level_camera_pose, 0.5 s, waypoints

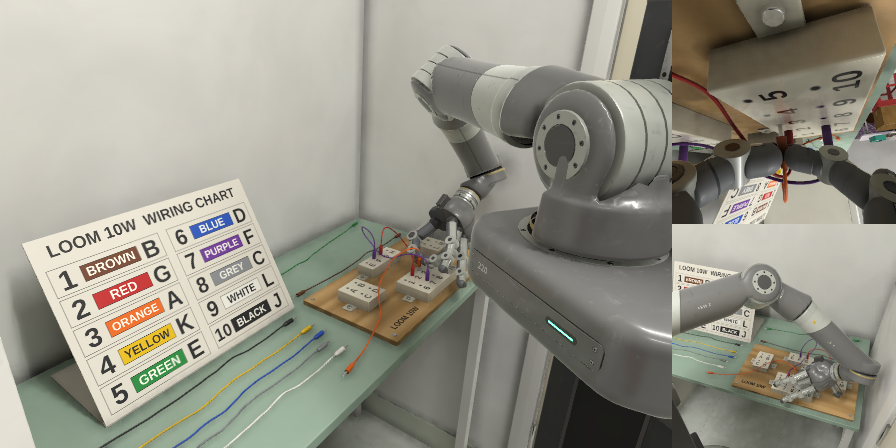R 200 499 983, -61 62 -49, 55 -12 -83, 1, tips 0 -14 158, 30 107 171, 0 11 162, -30 95 176. Base. Camera 562, 0 38 92, 100 -1 0
R550625496439562451555488417001t500500500i500500500m500500500r500500500 B500500500

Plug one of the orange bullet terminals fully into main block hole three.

R550626496439562451555488417000t500522485i500502499m500466471r500503499
